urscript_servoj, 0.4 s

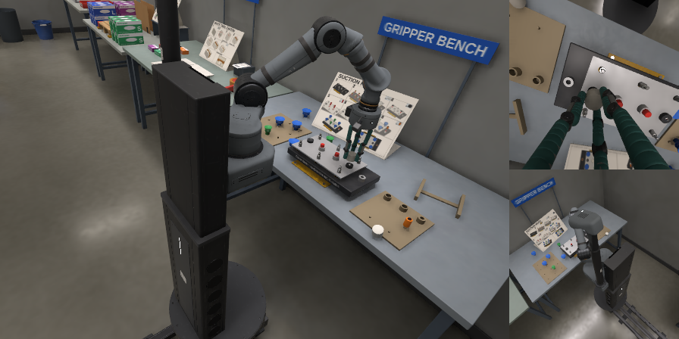R joints -43 75 42 90 -15 56 -110, 524 -115 131, 0 0 -100, -89 46 0, 34. Torso joints 788. Base. Camera -408 -629 748, 53 61 -59, 79 -60 8
servoj([-0.7454, 1.3135, 0.7260, 1.5791, -0.2549, 0.9753, -1.9263])
rq_move(187)
set_torso([0.788])
set_base([0.000, 0.000, 0.0000])

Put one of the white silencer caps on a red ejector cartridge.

servoj([-0.7933, 1.2148, 0.6553, 1.6640, -0.2513, 0.9640, -2.3396])
rq_move(199)
